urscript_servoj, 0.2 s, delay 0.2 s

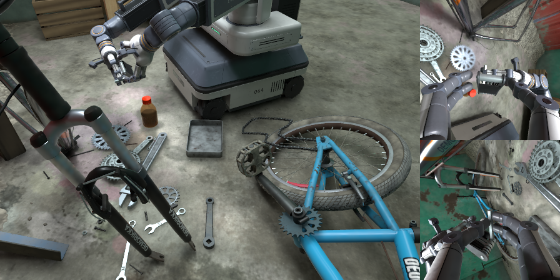R joints -14 71 143 79 -74 85, 562 192 288, -2 96 -26, -18 -26 -95, 1, tips 0 -8 145, 12 10 146, -12 11 146. L joints 28 87 18 47 -82 74, 542 235 346, 44 -59 -68, 12 -71 69, 60, tips 0 39 146, 12 -38 147, -12 -38 147. Torso joints 25. Camera 681 1176 821, -32 -68 -66, -90 43 0
servoj([-0.2399, 1.2408, 0.143, 1.3819, -1.2877, 1.4825]) # right
rq_move(253) # right
set_thumb([0.000, -0.008, 0.145]) # right
set_index([0.012, 0.010, 0.146]) # right
set_middle([-0.012, 0.011, 0.146]) # right
servoj([0.4945, 1.5207, 0.018, 0.8201, -1.4300, 1.3002]) # left
rq_move(134) # left
set_thumb([0.000, 0.039, 0.146]) # left
set_index([0.012, -0.038, 0.147]) # left
set_middle([-0.012, -0.038, 0.147]) # left
set_torso([0.025])

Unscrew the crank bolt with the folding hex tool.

servoj([-0.2393, 1.2421, 0.144, 1.3827, -1.2925, 1.4836]) # right
rq_move(255) # right
set_thumb([0.000, 0.022, 0.125]) # right
set_index([0.012, -0.015, 0.133]) # right
set_middle([-0.012, -0.016, 0.131]) # right
servoj([0.4859, 1.5250, 0.016, 0.8057, -1.4177, 1.2628]) # left
rq_move(154) # left
set_thumb([0.000, 0.036, 0.146]) # left
set_index([0.012, -0.034, 0.147]) # left
set_middle([-0.012, -0.035, 0.147]) # left
